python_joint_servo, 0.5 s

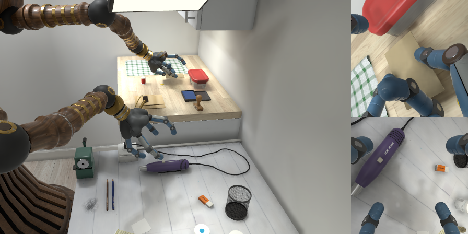R joints 65 82 -108 130 -149 70 -10, 681 -265 939, 66 -1 -75, -2 -100 0, 137, tips 0 -78 179, 79 0 179, 0 78 179, -78 0 179. L joints -27 101 122 104 -30 -57 -19, 864 383 965, 79 0 -61, 0 -100 1, 49, tips 0 24 180, 85 0 179, 1 -45 182, 26 0 113. Torso joints 327. Camera 568 -1139 1582, 18 84 -51, 98 -18 4
right.servo_j([1.131, 1.429, -1.893, 2.276, -2.608, 1.224, -0.178])
right.gripper.move(0.137)
right.move_thumb(0.000, -0.078, 0.179)
right.move_index(0.079, 0.000, 0.179)
right.move_middle(0.000, 0.078, 0.179)
right.move_ring(-0.078, 0.000, 0.179)
left.servo_j([-0.474, 1.761, 2.136, 1.811, -0.526, -1.002, -0.339])
left.gripper.move(0.049)
left.move_thumb(0.000, 0.024, 0.180)
left.move_index(0.085, 0.000, 0.179)
left.move_middle(0.001, -0.045, 0.182)
left.move_ring(0.026, 0.000, 0.113)
torso.move(0.327)

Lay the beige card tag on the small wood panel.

right.servo_j([1.132, 1.429, -1.893, 2.276, -2.609, 1.223, -0.178])
right.move_index(0.078, 0.000, 0.179)
left.servo_j([-0.515, 1.769, 2.132, 1.859, -0.509, -1.011, -0.345])
left.gripper.move(0.035)
left.move_thumb(0.000, 0.018, 0.178)
left.move_middle(0.001, -0.034, 0.179)
